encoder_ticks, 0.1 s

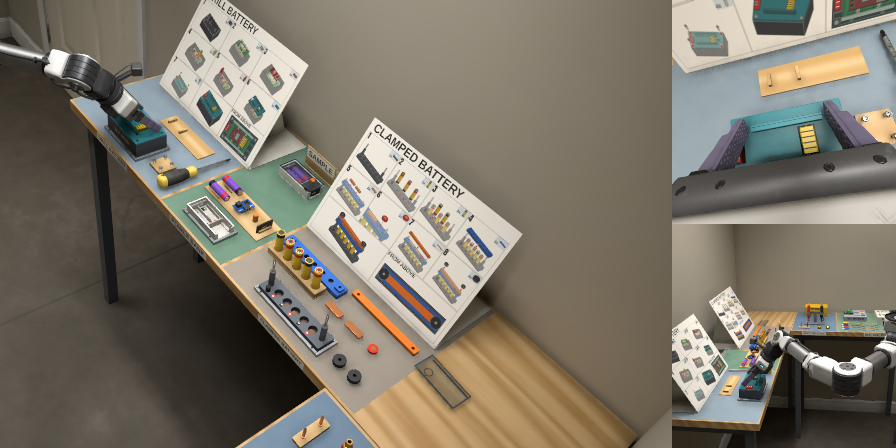R joints -59 87 87 115 -53 -71 120, 837 12 67, 66 0 -75, -1 -100 0, 91. Torso joints 567. Base. Camera 144 -1223 1111, 56 46 -69, 74 -65 17
1379,3040,3040,3351,1441,1243,3409,91,567,0,0,2048

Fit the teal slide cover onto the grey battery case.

1386,3054,3023,3348,1421,1223,3403,98,567,0,0,2048
